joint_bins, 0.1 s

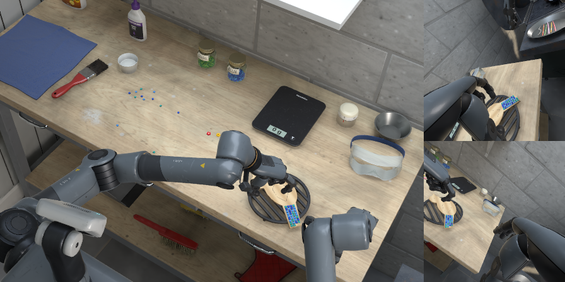R joints 12 82 17 119 77 -86 30, 519 -402 1104, 0 0 -100, 100 0 0, 96, tips 17 -13 122, 29 106 123, 6 107 125, -18 107 121. L joints 75 16 -51 87 52 -79 33, 590 -166 1031, 0 0 -100, -74 68 0, 36, tips 17 -11 113, 27 -82 114, 6 -44 75, -13 -40 67. Torso joints 599. Camera -283 -498 2331, 55 33 -77, 53 -85 2

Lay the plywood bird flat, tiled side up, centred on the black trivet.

done
